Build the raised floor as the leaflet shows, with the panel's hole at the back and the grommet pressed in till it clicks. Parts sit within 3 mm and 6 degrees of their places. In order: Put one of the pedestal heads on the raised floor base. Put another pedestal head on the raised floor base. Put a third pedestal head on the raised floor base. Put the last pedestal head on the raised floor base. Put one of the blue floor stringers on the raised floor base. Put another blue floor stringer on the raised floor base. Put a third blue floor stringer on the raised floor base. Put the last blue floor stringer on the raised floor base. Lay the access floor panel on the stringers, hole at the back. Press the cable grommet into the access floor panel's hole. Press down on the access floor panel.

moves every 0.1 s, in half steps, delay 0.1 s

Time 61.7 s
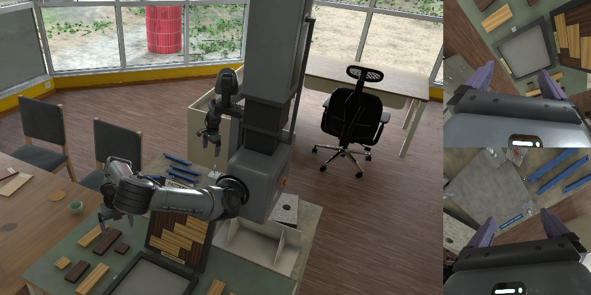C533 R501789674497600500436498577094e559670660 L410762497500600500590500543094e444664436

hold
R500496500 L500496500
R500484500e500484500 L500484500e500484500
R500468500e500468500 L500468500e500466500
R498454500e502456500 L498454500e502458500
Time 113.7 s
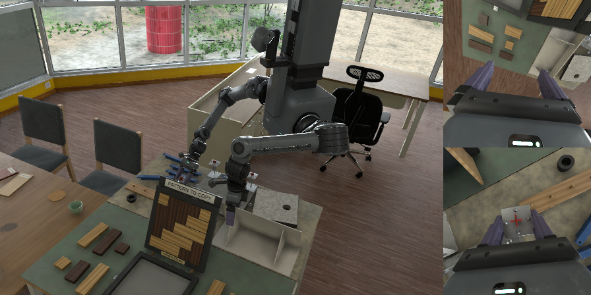C533 R463815637459579455426500567057e525725727 L520737494500600500530500595094e588639477

R574496505498466500500
R560504505498472500500
R540510503500480500500
R522508500500490500500
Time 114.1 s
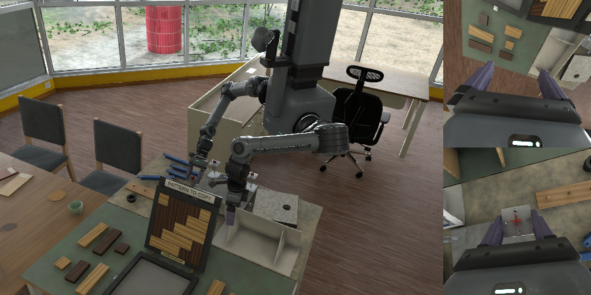C533 R477815638470579446412500548057e527719732 L521737494500600500530500595094e588639477

hold
hold
hold
hold
hold
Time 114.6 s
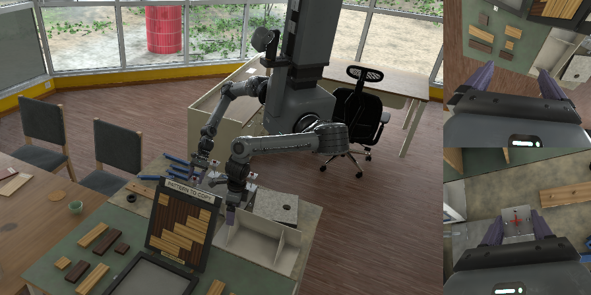C533 R479816638472579445411500546057e527719733 L520737493500600500530500595094e588639477

R500504500
R500508498
R500510498
R498510500
R498510500
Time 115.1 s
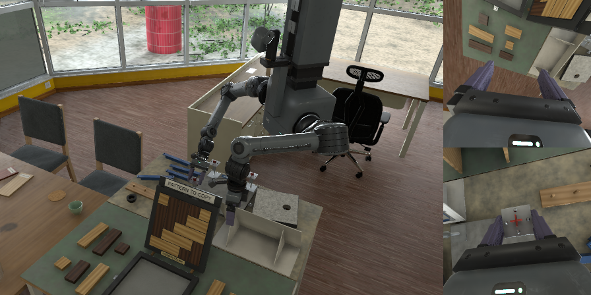C533 R479817638472579445411500546057e527720732 L520737493500600500530500595094e588639477

R500508500
R500510500
R500510500
R500510500
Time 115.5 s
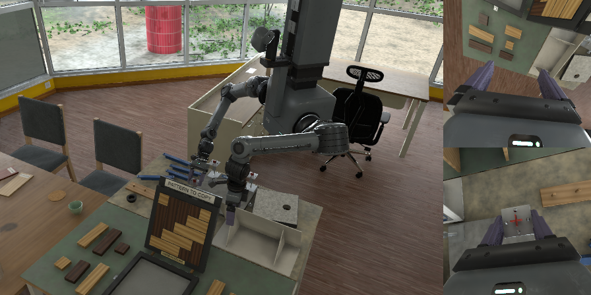C533 R479820638472579445411500546057e528721731 L520737493500600500530500595094e588639477

R500510500
R500510500
R500510502
R500510502
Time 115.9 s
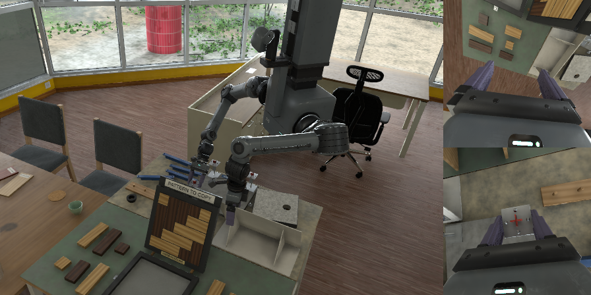C533 R479823638472579445411500546057e528723730 L520737493500600500530500595094e588639477

R500510500
R500510500
R500510500
R500510500
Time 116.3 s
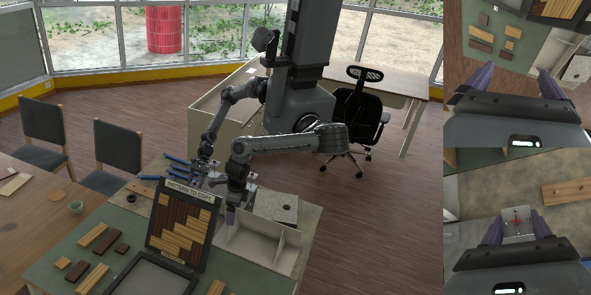C533 R479825638472579445411500546057e528724730 L520737493500600500530500595094e588639477

R500508500
R500500500
hold
hold
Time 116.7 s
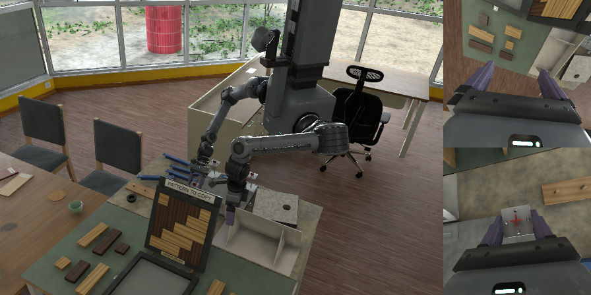C533 R479826638472579445411500546057e528725729 L520737493500600500530500595094e588639477

hold
hold
hold
R500500500500500500515
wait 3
R500494500
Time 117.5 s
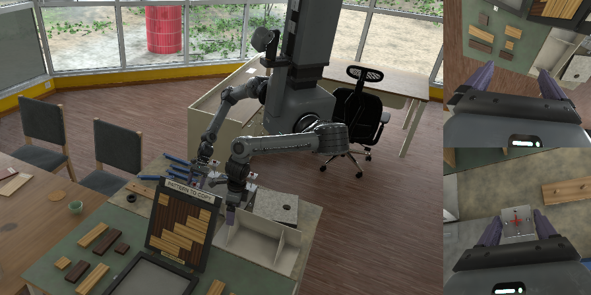C533 R479826638472579445411500546067e528725729 L520737493500600500530500595094e588639477

R498462500500506500500
R494432504500514500500
R480430518500524500500
R462444529500530500470
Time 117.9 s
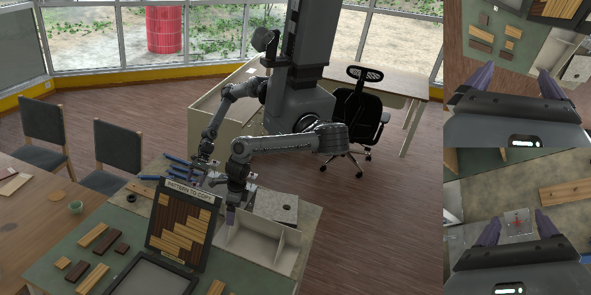C533 R479820638470579446413500549072e528720732 L520737493500600500530500595094e588639477

R441478541500534500500
R427512553500536500500
R423532557500534500500
R419538561500534502500
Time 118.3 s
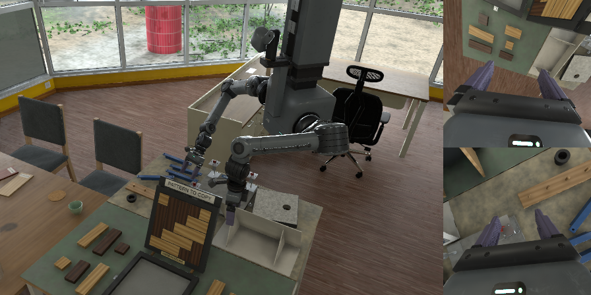C533 R468812646458579455427500568072e528716734 L520737494500600500530500595094e588639477

R419540561500536502500
R421540561500536500500
R421540561500534500500
R421540563500534500500
